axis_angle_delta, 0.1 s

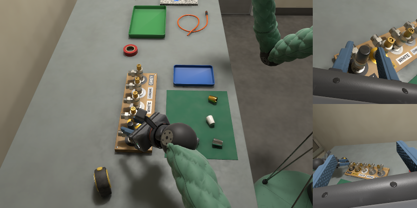R 480 -536 375, 94 34 -7, 33 -93 -14, 110. L 785 -163 99, 56 -67 -50, -77 -64 0, 42. Camera 757 301 753, -7 -63 -77, -99 14 -2

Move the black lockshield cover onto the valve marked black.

right position: 0.0 0.0 0.0; rotation: -0.61 -0.75 0.26 0.1
left position: 0.0 0.0 0.0; rotation: -0.93 0.31 0.19 0.1
